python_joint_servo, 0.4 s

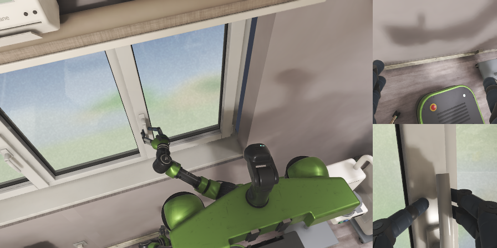R joints -53 36 81 -74 -74 -37, 659 267 1338, 90 41 -16, -42 91 -3, 17, tips 0 -17 145, 12 19 147, -12 16 146. L joints 61 -11 70 41 -113 -5, 294 276 806, 54 -42 -73, -34 -90 27, 126, tips 0 75 145, 12 -74 147, -12 -74 147. Torso joints 792. Camera -248 267 2551, 58 -13 -80, -29 -96 -5
right.servo_j([-0.923, 0.630, 1.407, -1.295, -1.288, -0.652])
right.gripper.move(0.017)
right.move_thumb(0.000, -0.017, 0.145)
right.move_index(0.012, 0.019, 0.147)
right.move_middle(-0.012, 0.016, 0.146)
left.servo_j([1.067, -0.191, 1.222, 0.722, -1.975, -0.090])
left.gripper.move(0.126)
left.move_thumb(0.000, 0.075, 0.145)
left.move_index(0.012, -0.074, 0.147)
left.move_middle(-0.012, -0.074, 0.147)
torso.move(0.792)

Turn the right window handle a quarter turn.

right.servo_j([-0.904, 0.612, 1.484, -1.364, -1.262, -0.996])
right.gripper.move(0.011)
right.move_thumb(0.000, -0.013, 0.144)
right.move_index(0.012, 0.016, 0.146)
right.move_middle(-0.012, 0.014, 0.145)
left.servo_j([1.059, -0.199, 1.234, 0.726, -1.972, -0.083])
